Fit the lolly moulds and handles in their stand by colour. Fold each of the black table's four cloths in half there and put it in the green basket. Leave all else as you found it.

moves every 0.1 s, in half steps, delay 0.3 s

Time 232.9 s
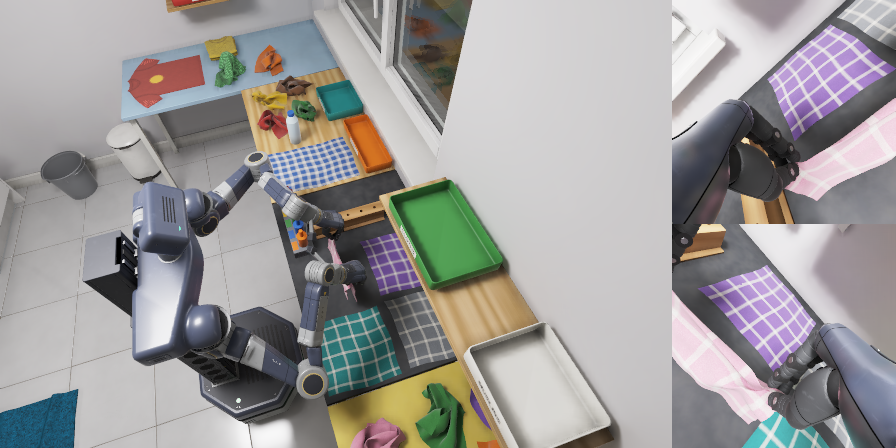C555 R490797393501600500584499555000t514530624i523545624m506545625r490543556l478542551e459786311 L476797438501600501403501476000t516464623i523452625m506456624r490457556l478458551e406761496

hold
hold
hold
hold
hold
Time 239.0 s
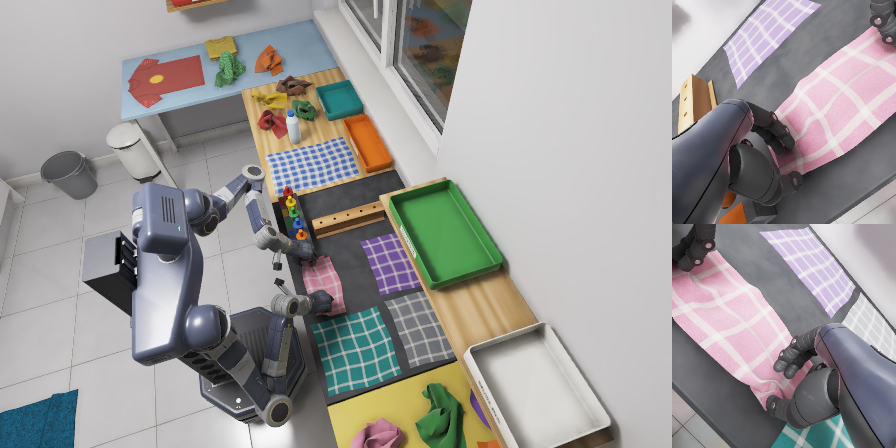C555 R460826381500600500584500555028t515526625i523568625m506568625r490540566l478539559e428811297 L445826426500600500401500484028t515475625i524432625m507432625r490460566l479461560e395780497

L498498500
L498498500
hold
R498504498m500499500 L498504500e498496504
R500508498500498498500 L496512500e496498502
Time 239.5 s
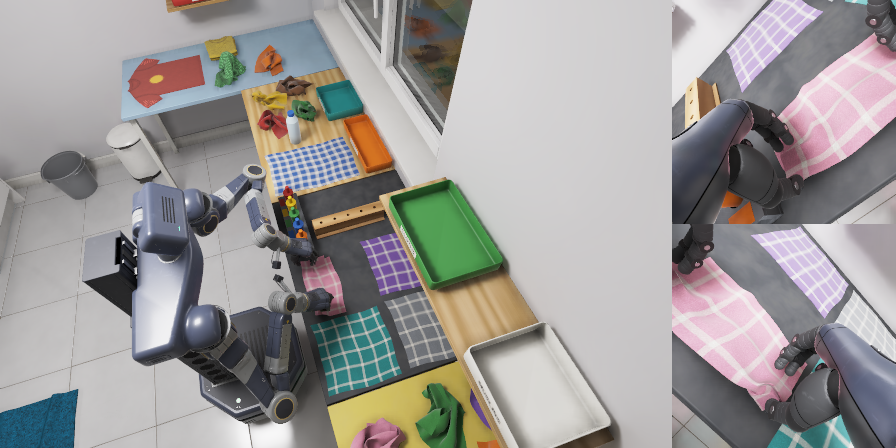C555 R459823381500600500585500552034t514522625i523571625m506572625r490540566l478539559e432810299 L445823426500600501401500484034t515478625i524428625m507428625r490460566l479461560e396779497

R500512500t501501500i500499500 L496516500t500501500m500499500
R498514500500498500500 L494518498
R498514500500496500500t501504499m500499500 L494518498
R498512500500496500500t500501500 L496518498
R498512500 L498516500
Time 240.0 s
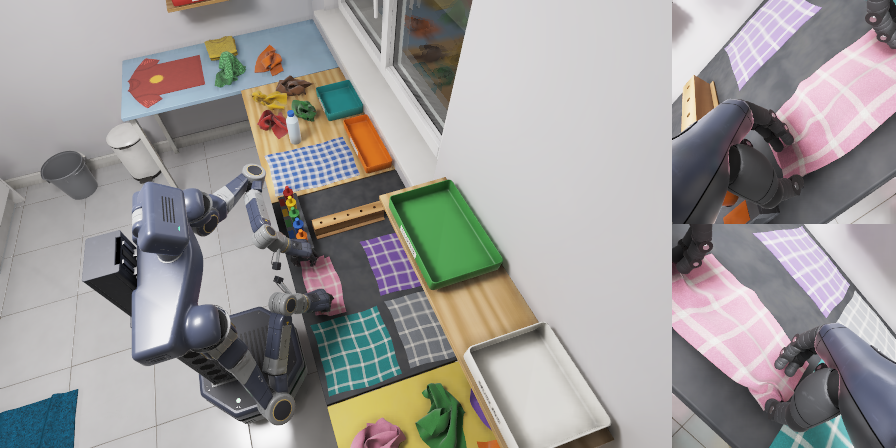C555 R459825381500600500585500553033t515522625i523571625m506571625r490540566l478539559e430810298 L445826426500600501401500484035t515478625i524428625m507428625r490460566l479461560e395779497

R498510500 L498512500
R500510498 L498510500
R498508498 L498510500
R498506500
L498504498
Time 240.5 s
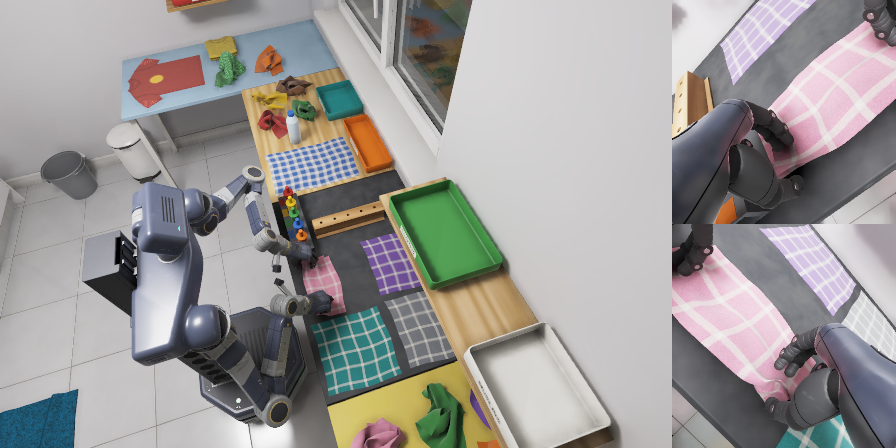C555 R459829381500600500584500554031t515524625i523570625m506570625r490540566l478539559e427811296 L444830426500600500401500484036t515479625i524428625m507428625r490460566l479461560e394782497

hold
Li500499501
Lm500499501
Rt500501500 Lt500498500i500500501
Rt500502499 L496504500t500495499i500502499m500501500
Rt501515496i500494499m500494498r500500498l501500499 L494504498t501484496i499508498m500506498r500500498l500500498
Rt502527491i499488497m500488496r500500497l501500497 L492504498t500495500i500506500m500505500r500500501l501500500
Rt503531488i498485496m499485494 L490502498i500504501r500500501
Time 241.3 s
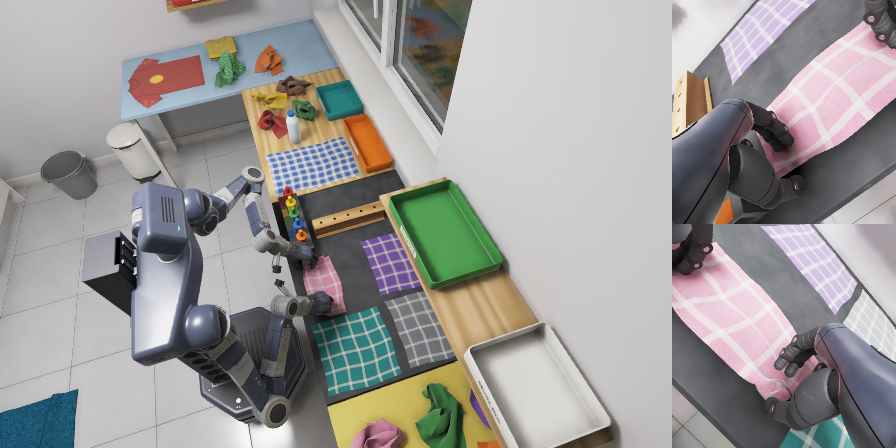C555 R459830381500600500584500554031t515524625i523570625m506570625r490540566l478539559e426811296 L444831426501600501401501484035t515478625i524429626m506428625r490460566l479461560e394782497

Ri499488497m499488496r500500497l501500497 L488502499t500502502i501503501m500502502l500500501
Rt501513494i499491497m500491497r500500497l501500497 L488504497t500498501i500507500m500505501
Rt502514494i499489497m500491497 L488504497t500496500i500504499m500505500
Rt502515494m500490497r500500497l500500498 L488504497t500495500m500506499
Rt502516493i499488496m499489496l500501498 L490504498t500495500m500506499
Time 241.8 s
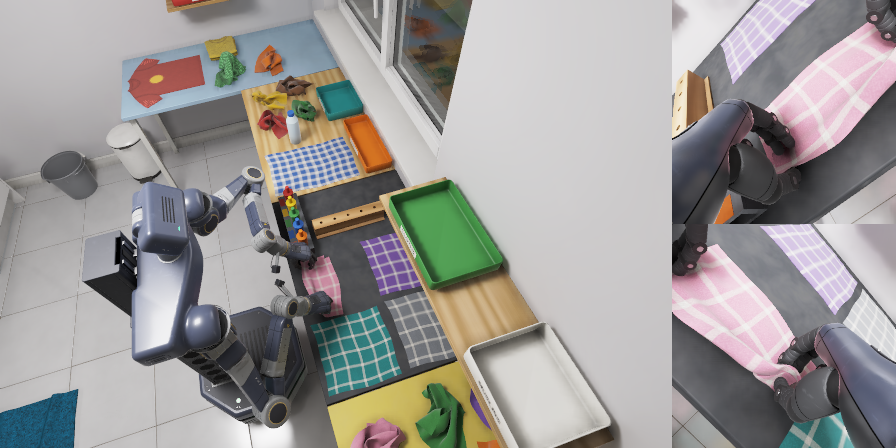C555 R459830381500600500584500554000t517546618i522561623m505560622r490540563l479539556e426811296 L443831426501600501401501484024t515471624i524432626m506433625r490460566l479461559e393782497

Rt502517492i499486495m500488495r500501497 L490504498t500496500m500501500
Rm500487495 L490504498t500495500
Ri498485495l500501499 Lt500495500
Rt501518491r499501499 L494504498t500495500
Rt501519491i497485495m498487494r499501499l500501499 Lt500495500
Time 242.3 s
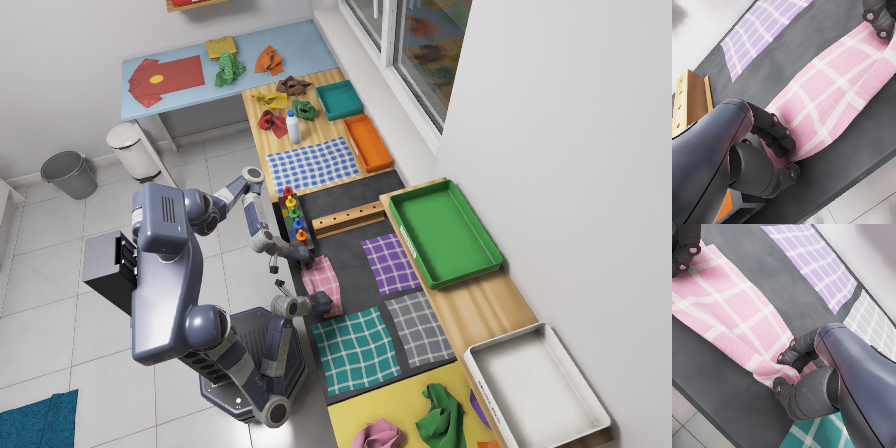C555 R459830381500600500584500554000t518546619i524561624m506559624r490540558l479540553e426811296 L442831426501600501401501484014t515465625i524435625m507436626r490460566l478461560e393783497

Rl500501499 Lt500494500
Rt501520490i497484494m499486493r500501499 Lt500494500
hold
Rr500501499 Lt500496498i500502500m500504499
Rt501521490m499486493r500501499 Lt501483494i499510498m499511497r500500498l501500498
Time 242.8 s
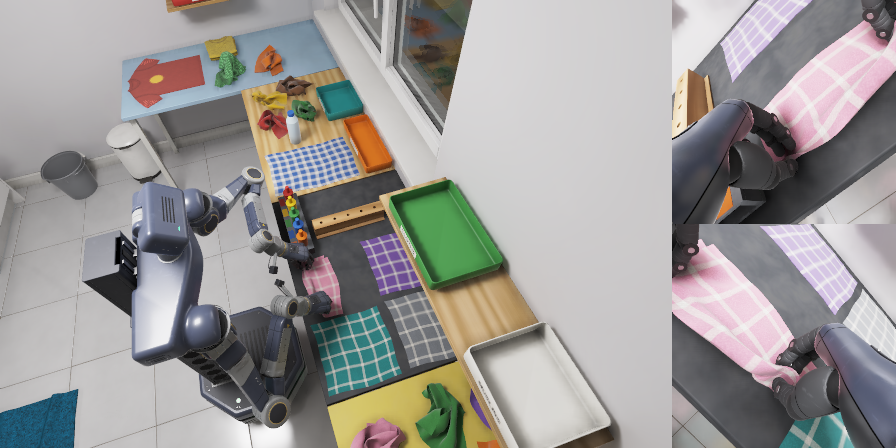C555 R459830381500600500584500554000t517546620i524561625m505559624r490542557l478541551e426811296 L441831425501600501401501484009t515459625i524435625m507435626r490460566l478461560e393783497

Lt503472487i498516496m499517494r500500497
Lt504466482i497519493m499518492l501500497
Rt501521489i497483493 Li497517494m499516493r500500497
Ri497482493m498485492 Lt503467483r500500497l500500497
Lm499515493
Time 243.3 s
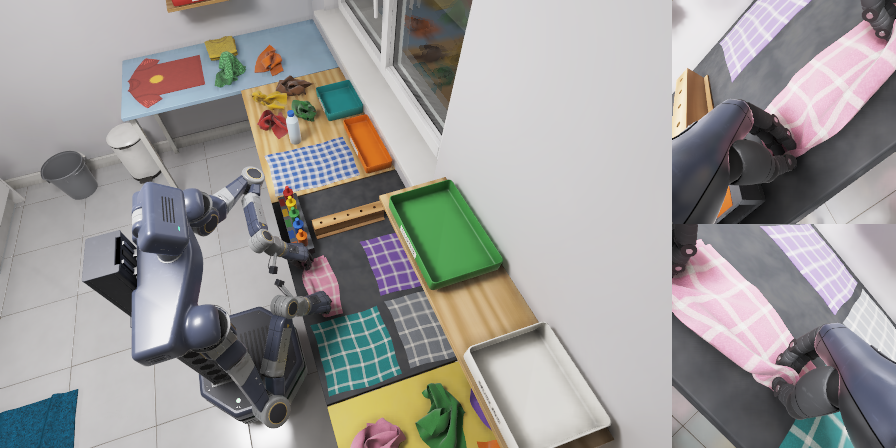C555 R459830381500600500584500554000t518546620i524561625m507559625r490543556l478542551e426811296 L441831425501600501401501484000t516453624i524439625m506440625r490460565l479461558e393783497

Lr500500497l500500498
Li497518493r500500497l500499498
Ll500499498
Lr500499498l500499498
Lr499499498l500499498
